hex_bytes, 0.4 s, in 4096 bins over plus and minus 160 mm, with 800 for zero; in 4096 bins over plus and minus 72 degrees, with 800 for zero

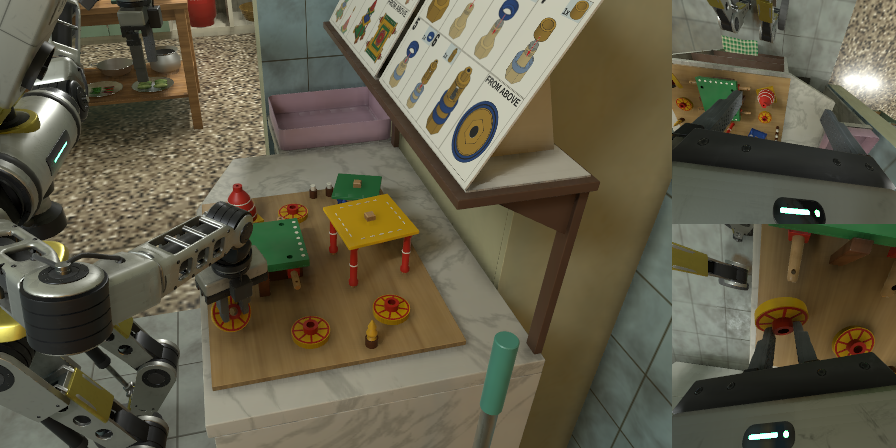R -186 695 724, -9 99 14, 83 0 56, 26. L -391 390 1127, 0 100 0, -12 0 99, 110. Base. Camera 775, 0 58 82, 100 1 0

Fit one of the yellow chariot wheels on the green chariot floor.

8CB8558B773DB52978DCE800800800800800800000800800800
